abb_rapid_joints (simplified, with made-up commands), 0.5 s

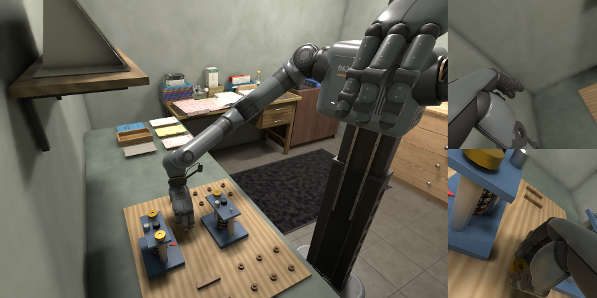R joints 30 38 -30 63 82 -60 -66, 602 -275 32, 0 0 -100, 41 91 0, 21, tips 16 27 124, 25 65 125, 6 64 125, -13 40 60. L joints 153 73 -131 112 106 -57 56, 580 180 586, 0 0 -100, -100 -1 0, 96, tips 17 13 122, 29 -106 123, 6 -107 125, -18 -107 121. Torso joints 828. Base. Camera 918 281 674, -57 -66 -48, -76 65 1
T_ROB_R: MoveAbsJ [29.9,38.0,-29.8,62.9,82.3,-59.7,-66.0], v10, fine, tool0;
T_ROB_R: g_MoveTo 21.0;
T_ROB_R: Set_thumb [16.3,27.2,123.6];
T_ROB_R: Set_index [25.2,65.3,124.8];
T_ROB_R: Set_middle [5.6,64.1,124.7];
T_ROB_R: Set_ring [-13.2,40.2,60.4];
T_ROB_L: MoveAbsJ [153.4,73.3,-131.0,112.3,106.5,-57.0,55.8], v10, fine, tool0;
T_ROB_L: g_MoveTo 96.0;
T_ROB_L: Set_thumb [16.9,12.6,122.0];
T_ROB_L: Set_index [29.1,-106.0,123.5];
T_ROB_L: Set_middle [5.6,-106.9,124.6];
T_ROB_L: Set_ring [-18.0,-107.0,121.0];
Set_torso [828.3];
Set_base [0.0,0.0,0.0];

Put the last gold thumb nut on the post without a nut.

T_ROB_R: MoveAbsJ [28.7,45.4,-26.7,78.4,83.0,-67.2,-57.4], v200, fine, tool0;
T_ROB_R: g_MoveTo 5.5;
T_ROB_R: Set_thumb [18.9,46.7,117.7];
T_ROB_R: Set_index [24.2,54.9,121.6];
T_ROB_R: Set_middle [5.6,56.2,121.3];
T_ROB_R: Set_ring [-13.2,41.3,57.7];
T_ROB_L: MoveAbsJ [153.3,73.3,-131.0,112.2,106.5,-57.0,55.8], v10, fine, tool0;
